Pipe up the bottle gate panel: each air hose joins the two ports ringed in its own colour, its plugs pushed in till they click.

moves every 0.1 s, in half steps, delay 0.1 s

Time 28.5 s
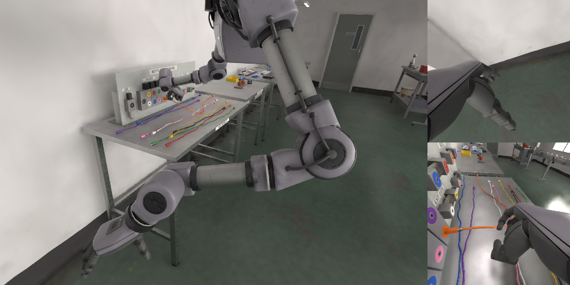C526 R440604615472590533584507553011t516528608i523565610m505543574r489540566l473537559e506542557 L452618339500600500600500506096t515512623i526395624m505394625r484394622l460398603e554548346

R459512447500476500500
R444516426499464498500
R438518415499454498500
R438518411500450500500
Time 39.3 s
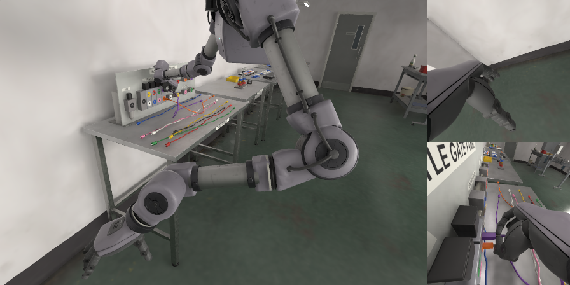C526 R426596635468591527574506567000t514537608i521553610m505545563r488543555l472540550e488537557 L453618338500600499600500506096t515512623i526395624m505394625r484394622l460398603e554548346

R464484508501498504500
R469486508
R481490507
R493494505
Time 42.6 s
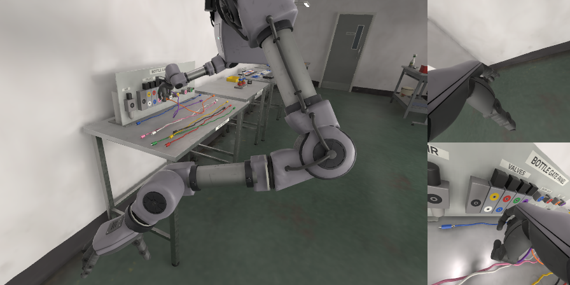C526 R425599585488599496453498588011t515528609i522565609m505543574r489540566l473538560e523529566 L452618339500600500600500506096t515512623i526395624m505394625r484394622l460398603e554548346

R481552447500446485500
R482558451500446485500
R485558458502452488500
R490556465503460490500
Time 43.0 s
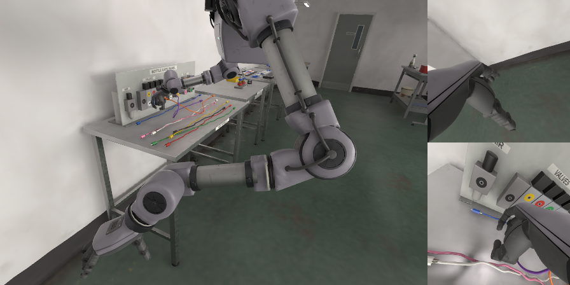C526 R422610574501600494423504563011t515528609i522565609m505543574r489540566l473538560e521542556 L452618338500600500600500506096t515512623i526395624m505394625r484394622l460398603e554548346

R495542476501472493500
R497528488500484496500
R499512496499494498500
hold
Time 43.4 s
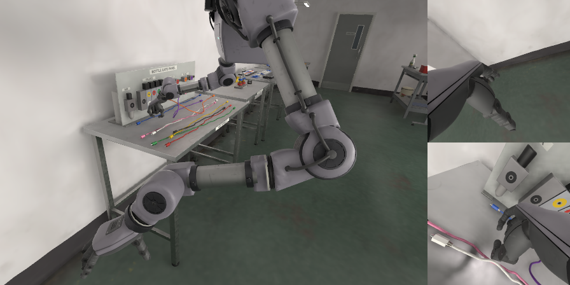C526 R421620568507600496411508545011t515528609i522565609m505543574r489540566l473538560e518549549 L452618338500600500600500506096t515512623i526395624m505394625r484394622l460398603e554548346

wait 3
R501500502
R503500503
hold
R501500502
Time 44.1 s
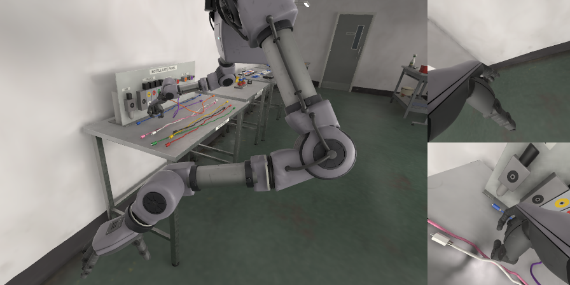C526 R421620568508600496411509544011t515528609i522565609m505543574r489540566l473538560e518549549 L452618339500600500600500506096t515512623i526395624m505394625r484394622l460398603e554548346

hold
hold
Rt512499500i499491502
Rt515499500i499496503
Rt515499499i500506504
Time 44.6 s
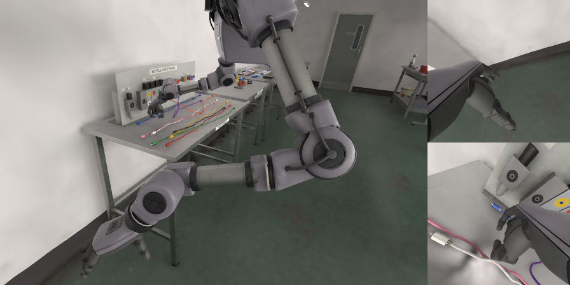C526 R421620569508600496411509544010t518528609i522563610m505543574r489540566l473538560e518548549 L452618339500600500600500506096t515512623i526395624m505394625r484394622l460398603e554548346

Rt515499498i501512505
Rt515500497i501517505
Rt515500496i502517503
Rt515501495i502518502
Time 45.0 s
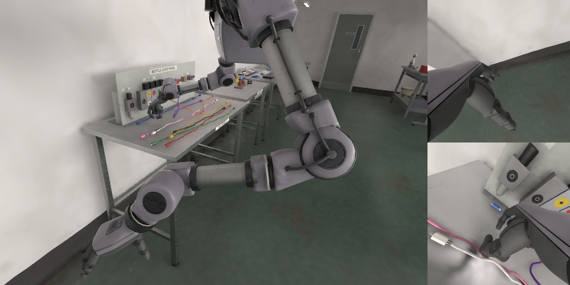C526 R421620569508600496411509544016t539526607i523572617m505543574r489540566l473538560e518548549 L452618339500600500600500506096t515512623i526395624m505394625r484394622l460398603e554548346

Rt515501495i502518501
Rt514502494i502518499
Rt511502494i502519497
Rt506502496i502517496
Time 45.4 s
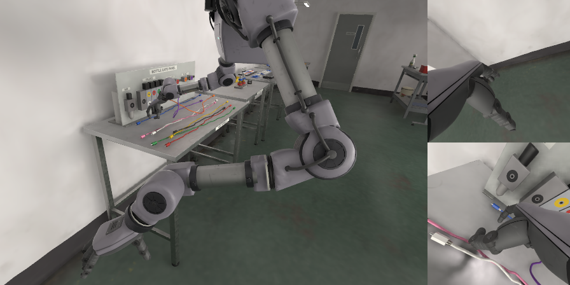C526 R421620569508600496411509544027t558527601i525595618m505543574r489540566l473538560e518548549 L452618339500600500600500506096t515512623i526395624m505394625r484394622l460398603e554548346

Ri501513497
Ri499493505
Ri499494505
Ri501509497
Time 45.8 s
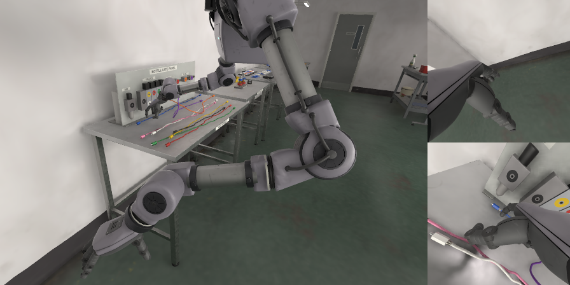C526 R421620569508600496411509544033t564529597i527611616m505543574r489540566l473538560e518548549 L452618339500600500600500506096t515512623i526395624m505394625r484394622l460398603e554548346

Ri502516494
Ri501515494
Ri501508497
Ri501506497
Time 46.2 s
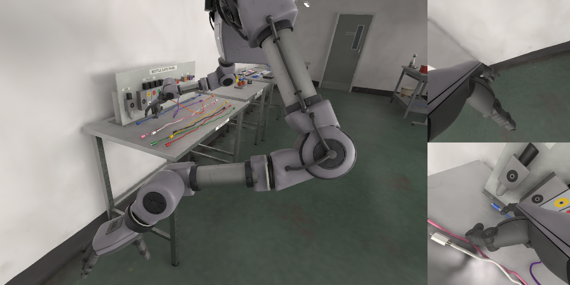C526 R421620569508600496411509544038t564529597i528621614m505543574r489540566l473538560e518548549 L452618339500600500600500506096t515512623i526395624m505394625r484394622l460398603e554548346

Ri500506497
Ri500505497
Ri500504498
Ri500504498
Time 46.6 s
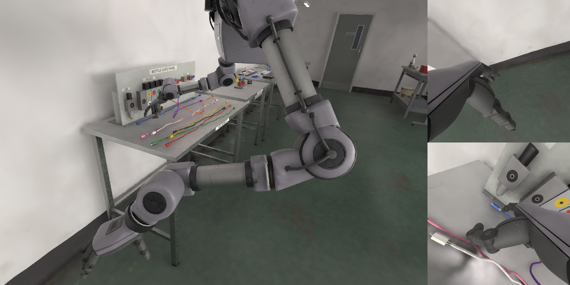C526 R421620569508600496411509544042t564529597i529629610m505543574r489540566l473538560e518548549 L452618339500600500600500506096t515512623i526395624m505394625r484394622l460398603e554548346

Ri500504498
Ri500504497
Ri500502498
R494504502i500501499
R488508507
R477516512
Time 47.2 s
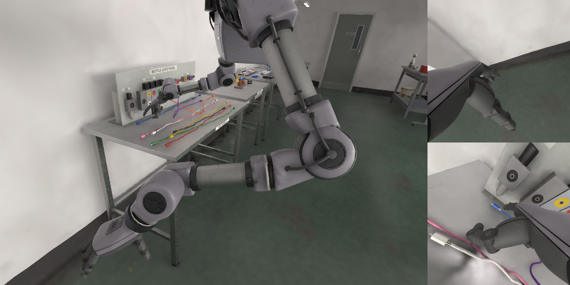C526 R421620569508600496411509544045t564529597i529635606m505543574r489540566l473538560e517549548 L452618339500600500600500506096t515512623i526395624m505394625r484394622l460398603e554548346

R468524517
R463528519
R463530521
R472534516
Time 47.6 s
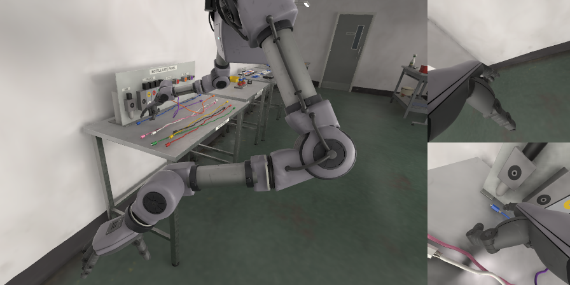C526 R414625572508600496411509544045t564529597i529635606m505543574r489540566l473538560e509552545 L452618338500600500600500506096t515512623i526395624m505394625r484394622l460398603e554548346

R482534509
R493530503
R500524500
R510514498
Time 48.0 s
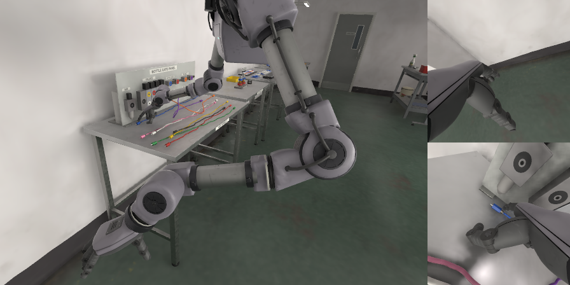C526 R410632574508600496411509544045t564529597i529635606m505543574r489540566l473538560e501554540 L452618339500600500600500506096t515512623i526395624m505394625r484394622l460398603e554548346

R519504494
R529500491
R534500488i500499501
R542500485
